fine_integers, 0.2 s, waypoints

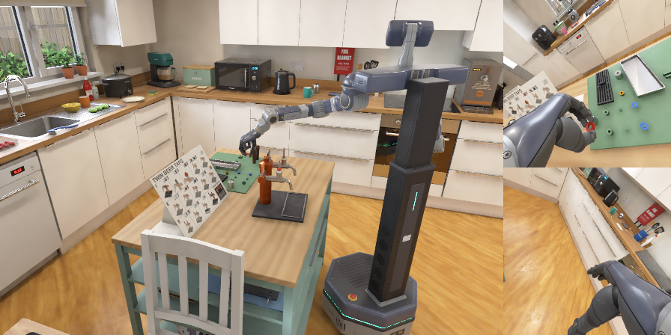R 330 -405 255, 0 0 -100, 100 0 0, 96, tips 15 -12 123, 21 106 124, 4 106 125, -13 107 122, -28 104 102. L 390 611 188, 0 0 -100, -36 -93 0, 12, tips 16 -33 124, 24 -61 125, 6 -60 126, -10 -42 56, -22 -42 51. Base. Camera -1194 1184 877, 85 -32 -42, -35 -94 0
33020,-40504,25532,-22195,-22202,15,9600,1496,-1203,12307,2111,10564,12424,395,10632,12533,-1254,10667,12163,-2815,10435,10223,39038,61133,18775,-30865,5696,-64,1207,1569,-3307,12434,2402,-6062,12521,646,-5966,12562,-1034,-4181,5614,-2204,-4164,5083,0,0,0

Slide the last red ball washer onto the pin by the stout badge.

33028,-40470,25545,-22189,-22198,11,9600,1492,-1200,12307,2113,10562,12425,393,10631,12533,-1256,10666,12164,-2816,10434,10224,37055,60109,21460,-31256,3255,45,0,1643,-4389,12133,2283,-5571,12369,622,-5351,12322,-1043,-4282,5567,-2163,-4157,5072,5,-20,0
